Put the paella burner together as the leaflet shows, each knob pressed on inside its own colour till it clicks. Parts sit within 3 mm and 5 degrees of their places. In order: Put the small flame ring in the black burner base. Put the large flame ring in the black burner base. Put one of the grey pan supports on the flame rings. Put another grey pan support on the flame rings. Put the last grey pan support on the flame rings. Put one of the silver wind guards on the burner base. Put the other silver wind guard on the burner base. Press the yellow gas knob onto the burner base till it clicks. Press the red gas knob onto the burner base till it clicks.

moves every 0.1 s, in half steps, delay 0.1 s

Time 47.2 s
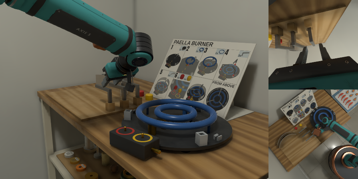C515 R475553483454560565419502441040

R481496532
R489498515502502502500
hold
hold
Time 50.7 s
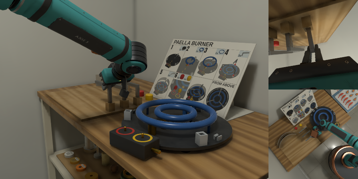C515 R472555488454558567418501443012

R509422489500522502500
R517444486502534502500
R520468482502542500500
R522486480502548500500
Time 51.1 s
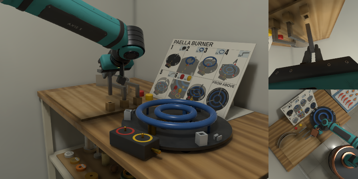C515 R474545487464557573410500456012

R522494478502550500500
R524496478502550500500
R524498478500550500500
R524498476500550500500
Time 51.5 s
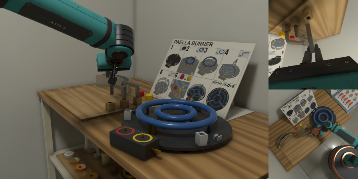C515 R477545484482557580403500478012

R524496476500552498500
R524496476502552498500
R524496476502552498500
R524498474502550500500
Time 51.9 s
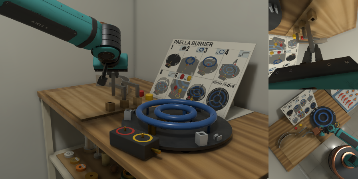C515 R481545481504557582400500505012

R524498472500550500500
R524498472500550500500
R524496472500550498500
R522496472500548498500
